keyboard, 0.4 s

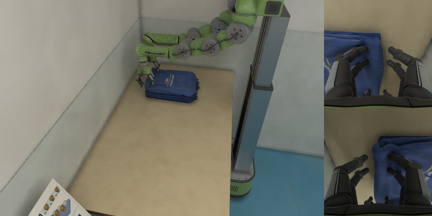R -66 1042 1790, 9 100 -2, 98 -9 -18, 45, tips 18 -30 146, 18 31 146, -18 31 147, -18 -31 146. L -98 1043 1618, 9 100 -2, -98 9 19, 45, tips 18 30 146, 18 -31 146, -18 -30 146, -18 31 146. Base. Camera 1130, 0 61 79, 100 -1 0

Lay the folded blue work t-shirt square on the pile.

R> d3 r26 s1 i1 j1 z31 thumb 0 -19 0 index 0 18 0 middle 0 19 0 ring 0 -18 0 L> d3 r26 s1 i1 j1 z31 thumb 0 19 0 index 0 -18 0 middle 0 -21 0 ring 0 18 0
